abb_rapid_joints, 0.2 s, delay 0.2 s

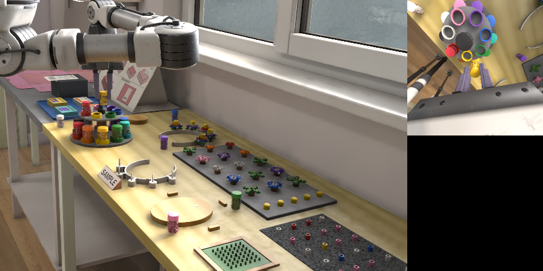R joints 26 93 -79 138 100 -95 32, 472 215 147, 0 -1 -100, 99 -16 0, 21. Torso joints 577. Base. Camera 255 -1178 488, 33 89 -31, 94 -34 5
MoveAbsJ [26.1,93.1,-79.2,137.9,100.4,-95.4,31.6], vmax, fine, tool0;
g_MoveTo 21.2;
Set_torso [577.2];
Set_base [0.0,0.0,0.0];

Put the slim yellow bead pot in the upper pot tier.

MoveAbsJ [21.7,92.5,-81.3,138.4,98.4,-94.0,34.7], vmax, fine, tool0;
g_MoveTo 16.2;
Set_base [-0.1,0.0,0.0];
